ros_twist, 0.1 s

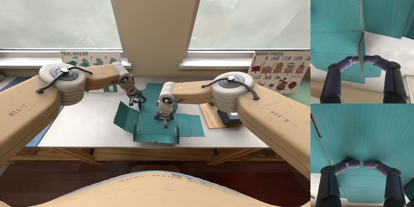R 432 -54 796, 19 -1 -98, 3 100 0, 6, tips 0 -13 125, 0 10 125. L 544 102 841, 18 -22 -96, 10 97 -20, 0, tips 0 11 130, 0 -7 131. Base. Head 0 52. Camera 94 1 1402, 62 0 -79, 0 -100 0

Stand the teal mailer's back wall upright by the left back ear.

right_twist: {linear: {x: 0.000, y: 0.000, z: 0.000}, angular: {x: 0.00, y: 0.00, z: 0.00}}
right_gripper: {position: 0.017}
right_thumb: {thumb_x: 0.000, thumb_y: 0.000, thumb_z: 0.000}
right_index: {index_x: 0.000, index_y: 0.000, index_z: 0.000}
left_twist: {linear: {x: 0.000, y: 0.000, z: 0.000}, angular: {x: 0.00, y: 0.00, z: 0.00}}
left_gripper: {position: 0.000}
left_thumb: {thumb_x: 0.000, thumb_y: -0.009, thumb_z: -0.022}
left_index: {index_x: 0.000, index_y: 0.040, index_z: -0.041}
cmd_vel: {linear: {x: 0.000, y: 0.000}, angular: {z: 0.00}}
head: {pan: 0.00, tilt: 0.00}
